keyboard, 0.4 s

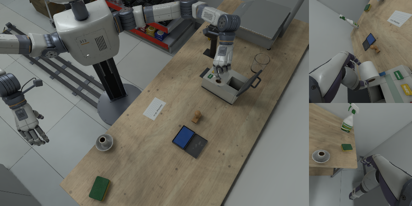R -525 765 333, 0 100 0, 40 0 -92, 96, tips 15 -12 123, 21 106 124, 4 106 125, -13 107 122, -28 104 102. L 260 799 606, 29 94 -17, 51 0 86, 35, tips 15 -12 125, 16 -79 126, 6 -45 63, -10 -42 56, -22 -42 51. Base. Camera 1008, -7 87 49, 100 8 0

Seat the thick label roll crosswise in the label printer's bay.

L> d71 f26 w10 e8 x15
